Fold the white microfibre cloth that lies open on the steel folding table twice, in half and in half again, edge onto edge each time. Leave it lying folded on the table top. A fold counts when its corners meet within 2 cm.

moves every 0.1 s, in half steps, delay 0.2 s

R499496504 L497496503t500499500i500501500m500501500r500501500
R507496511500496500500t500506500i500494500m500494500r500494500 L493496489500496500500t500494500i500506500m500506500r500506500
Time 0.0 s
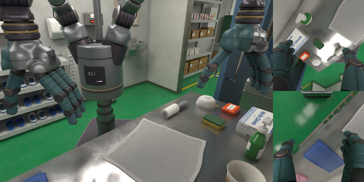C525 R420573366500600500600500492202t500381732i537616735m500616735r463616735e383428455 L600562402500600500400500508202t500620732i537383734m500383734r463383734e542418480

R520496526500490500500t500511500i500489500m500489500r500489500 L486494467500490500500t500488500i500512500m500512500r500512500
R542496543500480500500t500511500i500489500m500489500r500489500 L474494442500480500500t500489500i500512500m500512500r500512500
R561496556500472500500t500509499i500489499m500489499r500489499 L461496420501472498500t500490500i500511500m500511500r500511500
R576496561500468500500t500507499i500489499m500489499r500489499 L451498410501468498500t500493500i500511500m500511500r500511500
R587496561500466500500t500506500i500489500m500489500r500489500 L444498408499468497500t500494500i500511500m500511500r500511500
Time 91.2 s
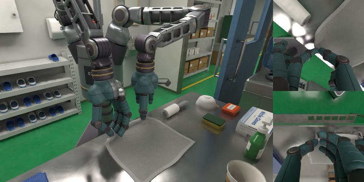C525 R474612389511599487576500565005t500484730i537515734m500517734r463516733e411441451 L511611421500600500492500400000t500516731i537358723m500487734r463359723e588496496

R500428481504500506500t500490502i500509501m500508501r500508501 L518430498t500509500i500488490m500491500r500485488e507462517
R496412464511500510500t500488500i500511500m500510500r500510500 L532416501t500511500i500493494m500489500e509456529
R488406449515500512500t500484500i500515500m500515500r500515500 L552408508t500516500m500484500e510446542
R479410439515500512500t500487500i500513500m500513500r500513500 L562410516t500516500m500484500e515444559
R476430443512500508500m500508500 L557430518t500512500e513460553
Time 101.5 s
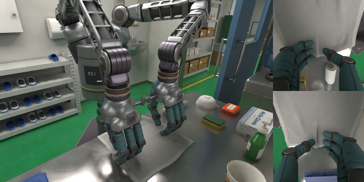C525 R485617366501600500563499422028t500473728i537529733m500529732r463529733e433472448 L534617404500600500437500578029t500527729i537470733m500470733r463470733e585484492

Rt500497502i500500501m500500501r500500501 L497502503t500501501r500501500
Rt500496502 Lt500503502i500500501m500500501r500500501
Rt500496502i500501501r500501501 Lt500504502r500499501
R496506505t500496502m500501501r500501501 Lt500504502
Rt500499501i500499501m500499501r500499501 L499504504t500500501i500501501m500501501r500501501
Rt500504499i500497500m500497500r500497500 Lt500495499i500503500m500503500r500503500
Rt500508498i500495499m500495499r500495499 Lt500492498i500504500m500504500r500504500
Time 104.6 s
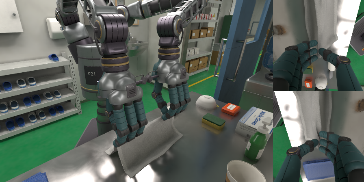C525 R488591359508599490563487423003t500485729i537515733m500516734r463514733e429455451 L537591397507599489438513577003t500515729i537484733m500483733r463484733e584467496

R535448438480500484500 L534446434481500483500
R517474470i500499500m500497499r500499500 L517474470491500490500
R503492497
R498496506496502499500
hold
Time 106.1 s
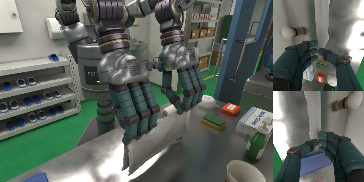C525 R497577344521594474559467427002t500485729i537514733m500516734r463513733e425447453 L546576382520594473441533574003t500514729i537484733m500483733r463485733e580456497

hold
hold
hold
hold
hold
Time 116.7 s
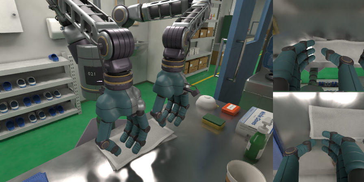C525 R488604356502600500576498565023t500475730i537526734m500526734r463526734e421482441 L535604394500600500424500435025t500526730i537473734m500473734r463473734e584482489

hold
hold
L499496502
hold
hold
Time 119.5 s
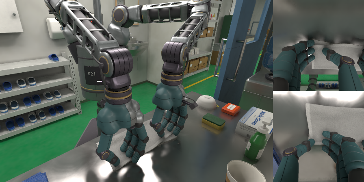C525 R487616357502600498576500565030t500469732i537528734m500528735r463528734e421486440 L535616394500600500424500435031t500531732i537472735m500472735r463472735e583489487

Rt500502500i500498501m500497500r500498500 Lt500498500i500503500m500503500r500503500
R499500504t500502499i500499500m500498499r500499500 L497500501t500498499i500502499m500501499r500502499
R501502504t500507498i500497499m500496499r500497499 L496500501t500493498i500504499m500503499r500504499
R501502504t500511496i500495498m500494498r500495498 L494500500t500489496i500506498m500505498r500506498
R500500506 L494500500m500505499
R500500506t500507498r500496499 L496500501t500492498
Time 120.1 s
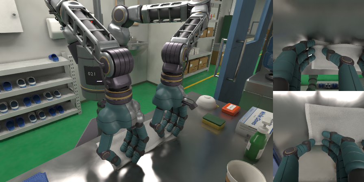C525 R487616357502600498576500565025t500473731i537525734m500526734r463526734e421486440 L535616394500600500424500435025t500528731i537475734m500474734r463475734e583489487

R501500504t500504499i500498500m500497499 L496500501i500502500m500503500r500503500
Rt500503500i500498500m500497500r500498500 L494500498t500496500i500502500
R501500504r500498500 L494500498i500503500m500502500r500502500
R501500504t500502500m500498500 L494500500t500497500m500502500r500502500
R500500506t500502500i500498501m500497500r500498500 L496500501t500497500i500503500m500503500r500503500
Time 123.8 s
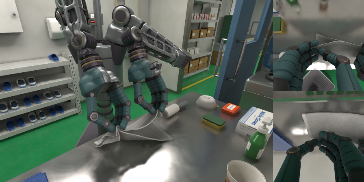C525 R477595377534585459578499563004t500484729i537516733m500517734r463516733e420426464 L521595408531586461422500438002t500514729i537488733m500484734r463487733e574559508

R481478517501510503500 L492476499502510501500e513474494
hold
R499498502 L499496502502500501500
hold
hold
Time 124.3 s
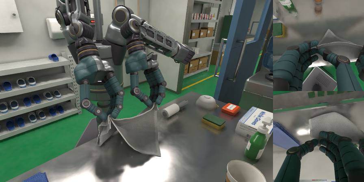C525 R470587382530585456583499555004t500484729i537516733m500517733r463515733e423418473 L518587409528586458416500445002t500514729i537488733m500484734r463487733e578552506

hold
hold
hold
Rt500503499i500499500m500497499r500499499
Rt500508497i500496499m500494498r500496498
Rt500509496
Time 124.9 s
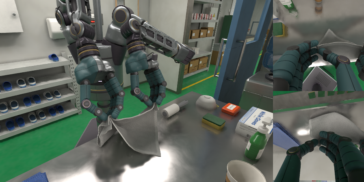C525 R470587381529585456583500555004t500484729i537516733m500517733r463515733e423418473 L518587410528587459417501445002t500514729i537488733m500484734r463487733e578552506

Rm500493498
Rt500508497i500498500r500498500
hold
hold
Rt500508497i500498500m500492498r500499500
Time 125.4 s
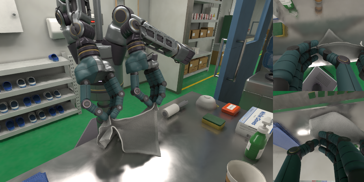C525 R470587381529585456583500555002t500487729i537512732m500517734r463511732e423418473 L518587410528587459417501445002t500514729i537488733m500484734r463487733e578552506

Rr500498500
Rt500506497i500499500r500499500
Rt500505498i500501500m500493498r500500501
Rt500504499r500501501
Ri500502501m500494499r500502501
Rt500503499
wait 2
R502480501 L503480499
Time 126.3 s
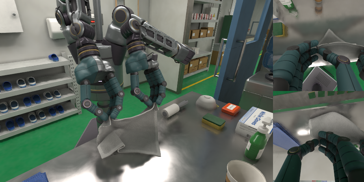C525 R470587381529585456583500555002t500486730i537512733m500517735r463512733e423418473 L518587410528587459417501445002t500514729i537488733m500484734r463487733e578552506

R506462496502500501500 L508462496
R512438491 L512440491502502501500e513458481
R515420486503500503500 L515424486e524422475
R522406480t500503499 L521410482504502501500e523410470
R525400473504498501500e405490481 L524404479504502499500e516428472
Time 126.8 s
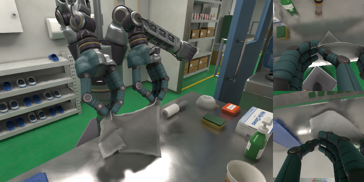C525 R472578380528586457583500555002t500486730i537512733m500517735r463512733e416414474 L520578408527587459416500446002t500514729i537488733m500484734r463487733e579547504

R529402466504498499500e416502474 L527404471e506442470
R534406457504498499500 L531408462503500499500e506446470
R538414446 L535414455503502499500e504442472
R542420441503500499500 L537420450503502499500e500446470
R546428436503500499500 L540424442e497450471
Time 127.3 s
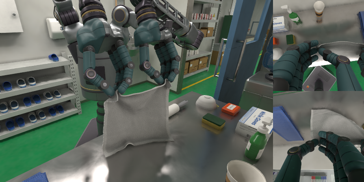C525 R482551369526588460583501556002t500486730i537512733m500516735r463512733e395412470 L529551398526589462415502447002t500514729i537488733m500484734r463487733e584524494

R548436432503498499500 L541432438500502500500e498444476
R546452429500498500500 L544450435501502498500e510420495
R546468431500500500500 L544466437e516396510
R538482446 L537480450496500499500e515408518
R524494462 L525492466
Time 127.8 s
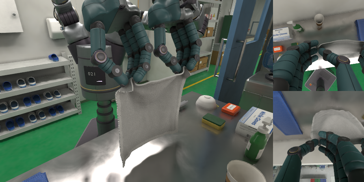C525 R494537352525590465582500557002t500486730i537512733m500516735r463512733e398421461 L540537383525590465414504448002t500514729i537488733m500484734r463487733e584509489

R514506479494500498500e514520490 L514504484e507480515
R505518493e512520489 L505518498e507498515
R495530507 L497532509496502499500e508520513
R486544521e501510496 L486546521e508538513
R477550534500500500500e491496501 L475550534e507538515
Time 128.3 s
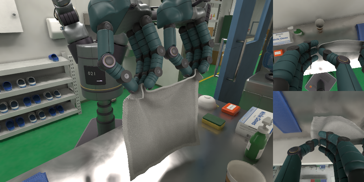C525 R499539344524590465583500556002t500486730i537512733m500516735r463512733e405430455 L545539375525590465414504448002t500514729i537488733m500484734r463487733e586494491

R466552547 L468554548501500503500e508538520
R460560558502500501500 L460562558503500503500e506544519
R456568565505500504500 L456568565505500504500e503544516
R452574568507498505500 L454576569507500505500e501546515
R452578570509498505500 L452576570509500505500e501548515
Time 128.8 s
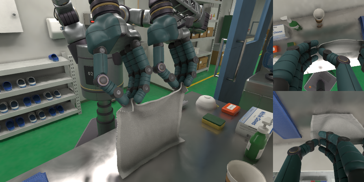C525 R490557357524591465583500556002t500486730i537512733m500516735r463512733e401425458 L536557388524591465414503449002t500514729i537488733m500484734r463487733e588507498

R452574570509500505500 L452574570509500505500e500552517
R453568566507500505500 L455570567509500505500e497548514
R460560560507500505500 L460562560509500505500e496544511
R467552552507500505500 L465552551507500505500e496540511
R474540537 L474538537e493544508
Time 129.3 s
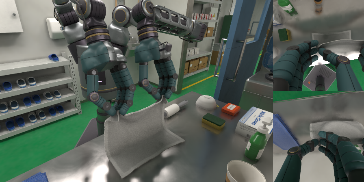C525 R479577373521593469582500557002t500486730i537512733m500516735r463512733e400423460 L525577405521593469414502449002t500514729i537488733m500484734r463487733e589517502

R480528527 L480526527e489550502
R488512515 L489512513e490534499
L496500505
hold
L499496502502500501500
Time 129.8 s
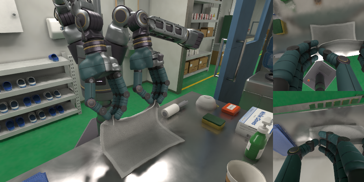C525 R474585381520594471582500557002t500486730i537512733m500516735r463512733e401423460 L520585412520594471414502449002t500514729i537488733m500484734r463487733e587528505

hold
hold
R499496504 L497496503
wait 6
R505494493 L506494496
R510494483 L516494485
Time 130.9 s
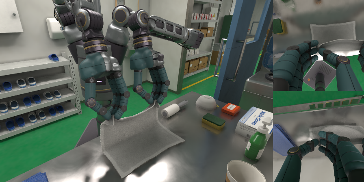C525 R474585381519594472582500557002t500486730i537512733m500516735r463512733e401423460 L520585412519594472414502449002t500514729i537488733m500484734r463487733e587528505

R522506468 L528506470
R529522453 L534522457
R535546444 L538544448e495522502
R539562444 L539560444e491532501
R537568443500500500500 L539566444499498502500e488536498
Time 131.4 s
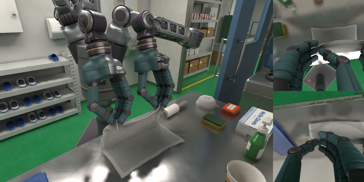C525 R479589372519594473582500557002t500486730i537512733m500516735r463512733e404435453 L527589404519594473414503449002t500514729i537488733m500484734r463487733e587529505

R537562445501500503500 L538562446502496505500
R535556449506500506500 L533556450506496508500
R531550454510500508500 L531550456507496509500
R524540462510502508500 L525538464509496510500e482516472
R519530471510502508500 L518526473511496510500e480514467
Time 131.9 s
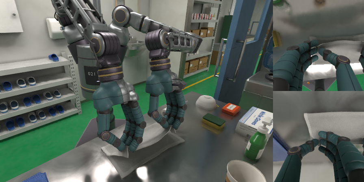C525 R490607357514597480582500557002t500486730i537512733m500516735r463512733e414465442 L537607389515597479415501447002t500514729i537488733m500484734r463487733e583534500

R514520478508500507500 L514518479512496508500e482508468
R510516484508500507500 L510512484510496508500
R505508493 L505506491
R502502501499500502500
L499494504498500499500
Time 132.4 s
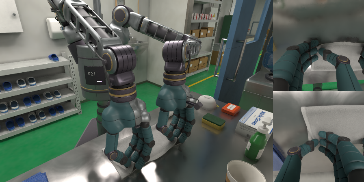C525 R494615350506600493582499557002t500486730i537512733m500516735r463512733e426490442 L542614382506600492417500444002t500514729i537488733m500484734r463487733e579536492

hold
R497496501
R497496503498500499500 L497498501
R497496503
hold
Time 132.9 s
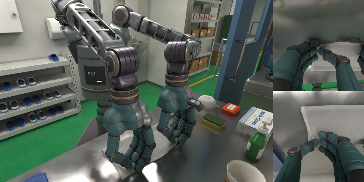C525 R495615350506599492582500557002t500486730i537512733m500516735r463512733e426490442 L542614382505599492417500444002t500514729i537488733m500484734r463487733e579536493

hold
R497496501t500501500i500502501m500496499r500502501 L499498502t500500501i500498500m500502499r500499500
R498500499t500498500i500503501m500498499r500503501 L502500501t500503501i500496501m500500501r500497501
R496500499t500490501i500510501m500505499r500510501 L504498501t500511502i500489501m500493501r500490501
R494498500t500495501i500504501m500500499r500504501 L506496502t500506502i500496501m500498501r500495501
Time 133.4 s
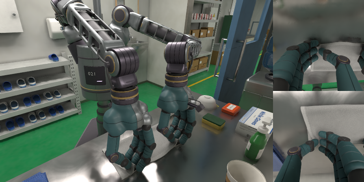C525 R495615349506599491582500557003t500485731i537513734m500516735r463513734e426490442 L542615382506599492417500444003t500515730i537486733m500484734r463487733e579536493

R494496500t500491501i500509501m500506500r500507501 L505496504t500510501i500493501m500493500r500490501
R494494500t500496501m500502501r500502501 L502494505t500503500i500498500m500498500r500494501
R494492500t500491500i500512500m500508500r500508500 L501492504t500508500i500493500m500493500r500488501
R494488500t500488500i500517500m500511500r500512500 L501488504t500511500i500489500m500489500r500483501
R497472503t500484500i500522500m500516500r500516500 L501472504t500516500i500484500m500484500r500477500
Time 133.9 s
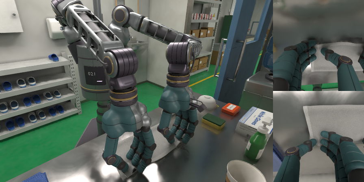C525 R494615348506599492582500557017t500476732i537523734m500522735r463521735e426491442 L543615382506599491417500444019t500525732i537478734m500477735r463476734e580535494

R498452506t500483500i500516500m500517500r500517500 L499452502t500516500i500484500m500484500e501486492
R496424511i500507500 L499426497r500493500e500476483
R491406520 L499408491r500501500e499458472
R484402539i500499500r500502500e467416503 L499404480504500501500e492450457
R480410561i500499500e459406509 L498412465508500503500e482450443
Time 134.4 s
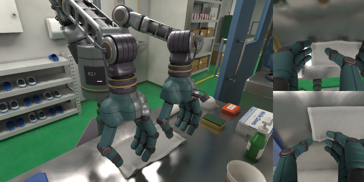C525 R493601350506599490582500557057t500456732i537543734m500541734r463542735e422476442 L544600382506599491417500444056t500543732i537459734m500459735r463456735e581529492

R484426579e462406516 L491428452509500505500e476434430
R490440592 L482442445509500505500e469426425
R504462601 L464460445509500505500e456448421
R515482605 L447480447509500505500e449456422
R531492598 L433492457509500505500e447466428
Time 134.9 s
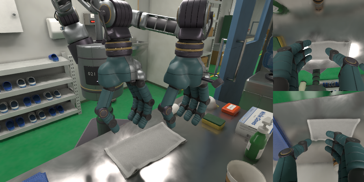C525 R490584368507599489583501556058t500455732i537542734m500542734r463542735e412450446 L541584370501600499417500444058t500544732i537458734m500458735r463458735e577515479

R541496587 L422494470507500505500e446490436
R540498565 L428496487505500504500e460494456
R531496539 L446498498503500503500e477482475
R515496518 L469496504e491482488
hold
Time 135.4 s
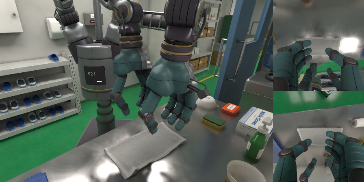C525 R500583391506599490583501556058t500455732i537542734m500542734r463542735e417438455 L522583362495599509418501443058t500544732i537458734m500458735r463458735e563505459

hold
hold
hold
hold
hold
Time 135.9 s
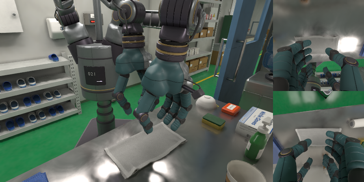C525 R501583391506599491582500557058t500455732i537542734m500542734r463542735e417438455 L521583362494599509417500444058t500544732i537458734m500458735r463458735e563504460

R501496504
hold
hold
hold
R504522501t500497500i500503500m500503500r500503500 L499520510t500503500i500497500m500497500r500497500
R510548501500498500500 L499546521500498500500
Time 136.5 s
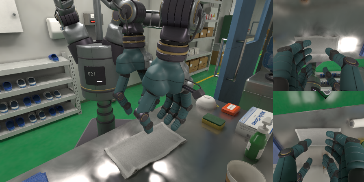C525 R501583391506599491582500557058t500455732i537542734m500542734r463542735e417438455 L521583362494599508417500444058t500544732i537458734m500458735r463458735e563504460

R515576501 L503574527t500503500i500497500e511546517
R515588499498498499500 L505586527500498500500r500499500e508558518
R510592501 L503590527e504558514
R506582500 L498580516e499548510
R501564503 L499560510e494540504
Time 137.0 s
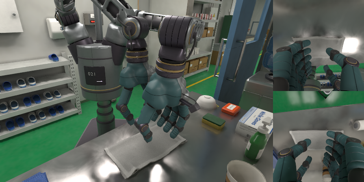C525 R505601391505600492582500558064t500453732i537545734m500545734r463545735e424452450 L522601367494599509418501442063t500547732i537455734m500455735r463455735e566515465

R497542501 L498540506e494526500
R497518501 L497516503
hold
hold
L499496504
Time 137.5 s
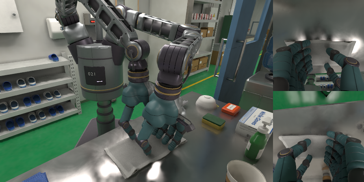C525 R505614391506600492582500558064t500453732i537545734m500545734r463545735e427459449 L522614369494599509418500442064t500547732i537455734m500455735r463455735e566520466

hold
hold
R497496501
hold
R497496501
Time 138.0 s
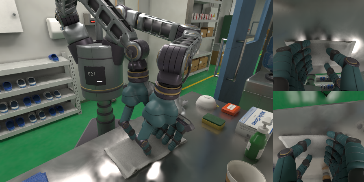C525 R505614391506599491582500558064t500453732i537545734m500545734r463545735e427459449 L522614369494599509418500442064t500547732i537455734m500455735r463455735e566520466

R497496501
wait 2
R499498504 L499496502
R498502506 L499500502
R498504506 L499502502
R499504504 L499504502
R499504502 L499502504
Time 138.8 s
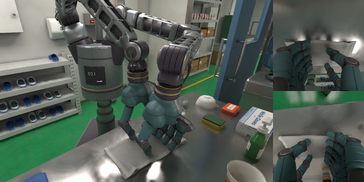C525 R505615391506599491582500558064t500453732i537545734m500545734r463545735e427459449 L522614369494599509418500442064t500547732i537455734m500455735r463455735e566521466

R499504502 L499504504
R497504501 L499504504
R497504501 L497504503
R497504501 L497502503m500499500
hold
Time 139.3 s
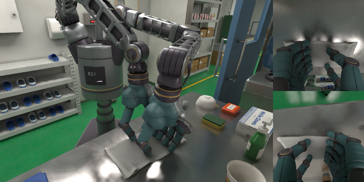C525 R505616391506599491582500558064t500453732i537545734m500545734r463545735e428461448 L522616369494599508418500442063t500547732i537455734m500456735r463455735e566521466

Rm500501501
Ri500499501 Li500499501
Rt500499501
Lt500501500m500499500
L499502502
R497506501t500502500i500497500m500498500r500497500 L499504502502500501500t500498500i500502500m500502500r500503500
Ri500498500m500499500r500499500 Lt500496500i500505500m500504500r500505500
Rt500508498i500496499m500496499r500496499
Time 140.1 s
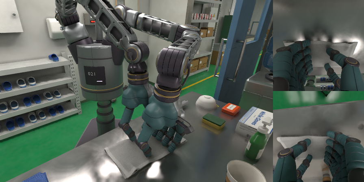C525 R505616391506599492582500558063t500453732i537545735m500544735r463544735e427461448 L522616369495599509418501442063t500547732i537456734m500456734r463455735e565521466

R497504501t500513497i500493499m500494499r500494499 L497502503500500500500t500498500i500501500m500501500r500501500
Rt500514497i500492499m500493499r500493499 Lt500493499i500503500m500503500r500503499
R497504503t500511498i500493499m500494499r500494499 L497504503t500488497i500505499m500506499r500506498
Rt500508498i500493499m500494499r500494499 Lt500487497i500507499r500507499
R495504502t500507499i500494499m500494499r500494499 Lt500489497i500506499m500506499r500506499
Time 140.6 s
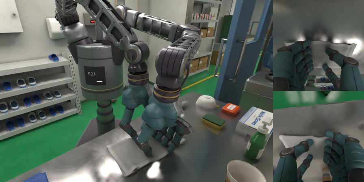C525 R506617391506599492582500558046t500464729i537538734m500538733r463538734e428461448 L522616369496600509418502442055t500543731i537459734m500459734r463460734e565521465

Ri500495500m500494500 Lt500492499i500506500m500505500r500505500
R496506501t500505500i500495500m500495500r500496500 Li500505500m500505500r500505500
Rr500497500 Lt500495500i500505500m500505500r500505500
Rt500500501m500498501 L497502501i500504500m500504500
R495504502t500497502i500499501m500500501r500499501 Lt500500501i500502501
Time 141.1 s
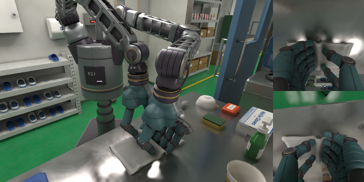C525 R506617391506599492582500558028t500473728i537531733m500530732r463531733e427462448 L522617369496599509418502442031t500528728i537469733m500468733r463470733e565521465

Rt500496502r500500501 L497504503t500502502m500501501
R495506502t500498502m500500501 Lt500502501
Rt500503500i500497500m500497500r500497500 Lt500496500i500503500m500503500r500503500
Rt500507498i500495499m500495499r500495499 L497502501t500494499i500504500m500504500r500505500
Rt500507498i500494499r500495499 Lt500494499i500504500
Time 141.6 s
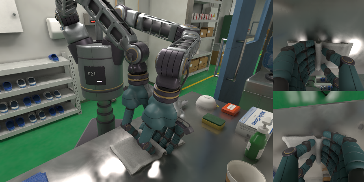C525 R506617391506599492582500558028t500472730i537530733m500529733r463529734e427461448 L522617369496600509418502442028t500527729i537472733m500471733r463472733e565521465

Rt500506498i500495500m500496500r500496499 L497504503t500494499i500504500m500504500r500505500
Rt500504499i500496500m500497500r500497499 Lt500495499i500504500m500504499r500504499
Rt500503500m500497501r500497500 Lm500504499r500504499
R496506501t500503500i500497500m500497500r500497500 Lt500496499i500503500r500503499
Rt500503500m500497500 Lm500503500r500503500
